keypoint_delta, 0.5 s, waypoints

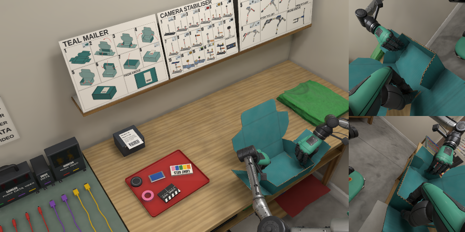R 578 1140 961, -1 100 0, -88 -1 -48, 0, tips 15 37 124, 20 50 125, 4 50 125, -13 48 122, -28 49 109. L 342 1123 898, -11 97 21, -90 -1 -43, 0, tips 15 -37 125, 20 -50 125, 4 -50 125, -13 -49 122, -27 -49 109. Base. Camera 2019, -1 66 75, 100 2 0

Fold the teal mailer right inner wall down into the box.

R496507503502501498503501497t503518493i500492497m501496498r501497499l500500500 L526537456465466568465466569t502480493i499508497m499504499r500502499l499500500 B500500500
